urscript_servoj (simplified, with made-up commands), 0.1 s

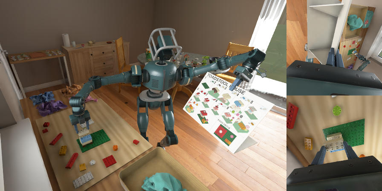R joints 87 77 -83 67 -92 94 -36, 433 -595 122, 0 1 -100, -45 89 1, 57. L joints 132 38 -112 49 138 -100 34, 542 279 430, 13 -48 -87, 24 -83 50, 3. Torso joints 298. Base. Camera 1244 -352 828, -85 15 -50, 15 99 3
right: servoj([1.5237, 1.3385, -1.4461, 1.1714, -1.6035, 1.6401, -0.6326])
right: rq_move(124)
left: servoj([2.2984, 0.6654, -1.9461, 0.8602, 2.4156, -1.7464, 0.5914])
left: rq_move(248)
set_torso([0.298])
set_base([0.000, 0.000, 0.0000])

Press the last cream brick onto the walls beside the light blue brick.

right: servoj([1.5141, 1.3424, -1.4487, 1.1780, -1.6024, 1.6243, -0.6325])
right: rq_move(149)
left: servoj([2.2991, 0.6673, -1.9445, 0.8612, 2.4180, -1.7451, 0.5920])
left: rq_move(255)
